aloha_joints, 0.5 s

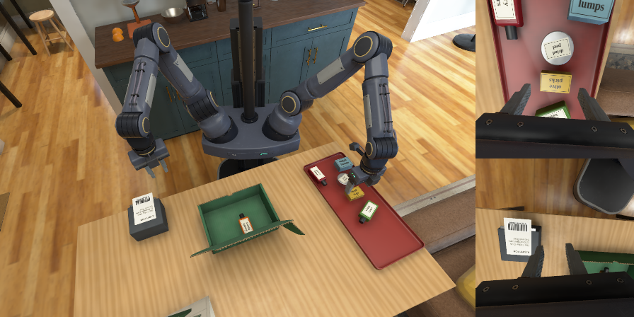R joints -12 10 -19 94 -17 76 -33, 414 -320 212, -2 0 -100, -49 87 1, 35. L joints 43 22 25 101 -34 56 18, 414 396 67, 0 0 -100, -34 94 0, 78. Torso joints 428. Base. Camera 915 -4 901, -62 -5 -78, 0 100 -6
[0.744, 0.386, 0.428, 1.766, -0.591, 0.981, 0.316, 0.71, -0.203, 0.169, -0.334, 1.639, -0.301, 1.328, -0.568, 0.32, 0.428, 0.000, 0.000, 0.000]

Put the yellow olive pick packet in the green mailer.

[0.734, 0.475, 0.376, 1.796, -0.658, 0.868, 0.364, 0.49, -0.203, 0.168, -0.334, 1.639, -0.301, 1.328, -0.567, 0.32, 0.428, 0.000, 0.000, 0.000]
